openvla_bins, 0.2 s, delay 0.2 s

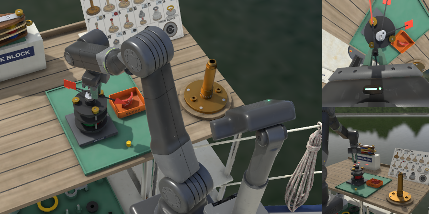R -217 -48 1804, -6 65 76, 33 -70 63, 16. Base. Camera 1580, 6 -65 -76

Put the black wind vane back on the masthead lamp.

125 127 133 127 134 134 1 128 128 128
